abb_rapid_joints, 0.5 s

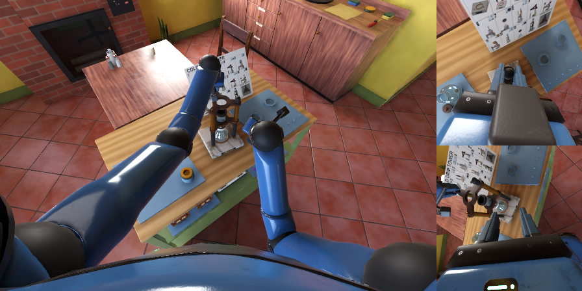R joints -21 9 132 -15 -102 -134, 522 -106 374, 66 -2 -75, -42 -83 -35, 45. L joints -14 53 50 -7 -72 13, 803 58 327, 53 -2 -85, -3 -100 0, 22. Torso joints 785. Base. Head 3 57. Camera 94 3 918, 55 3 -84, 5 -100 0
T_ROB_R: MoveAbsJ [-20.9,8.8,132.4,-15.1,-101.6,-133.6], vmax, fine, tool0;
T_ROB_R: g_MoveTo 44.8;
T_ROB_L: MoveAbsJ [-14.1,52.6,50.5,-6.6,-71.8,12.8], vmax, fine, tool0;
T_ROB_L: g_MoveTo 22.3;
Set_torso [784.7];
Set_base [0.0,0.0,0.0];
Set_head [2.9,57.0];

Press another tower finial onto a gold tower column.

T_ROB_R: MoveAbsJ [-20.7,9.2,131.8,-15.0,-101.6,-133.7], vmax, fine, tool0;
T_ROB_L: MoveAbsJ [-13.9,53.3,47.1,-6.3,-70.6,12.7], vmax, fine, tool0;
T_ROB_L: g_MoveTo 0.0;
Set_torso [783.5];
Set_head [2.8,57.0];
